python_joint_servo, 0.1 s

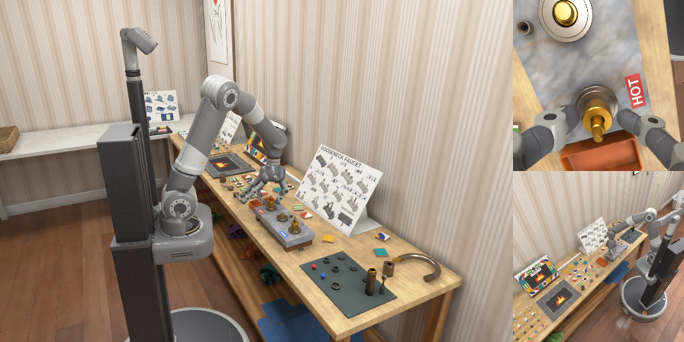R joints -4 20 33 117 -27 57 -148, 433 253 104, -5 0 -100, -100 5 5, 37, tips 0 -31 176, 30 124 157, 0 29 178, -30 124 157. Torso joints 622. Base. Camera 159 -1099 822, 14 91 -39, 99 -16 -1
arm.servo_j([-0.076, 0.350, 0.577, 2.042, -0.478, 0.997, -2.586])
arm.gripper.move(0.037)
arm.move_thumb(0.000, -0.031, 0.176)
arm.move_index(0.030, 0.124, 0.157)
arm.move_middle(0.000, 0.029, 0.178)
arm.move_ring(-0.030, 0.124, 0.157)
torso.move(0.622)
base.move(0.000, 0.000, 0.000)

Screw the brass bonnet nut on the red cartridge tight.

arm.servo_j([-0.078, 0.349, 0.576, 2.042, -0.476, 0.996, -2.578])
arm.gripper.move(0.034)
arm.move_thumb(0.000, -0.029, 0.176)
arm.move_index(0.030, 0.125, 0.157)
arm.move_middle(0.000, 0.026, 0.178)
arm.move_ring(-0.030, 0.124, 0.158)
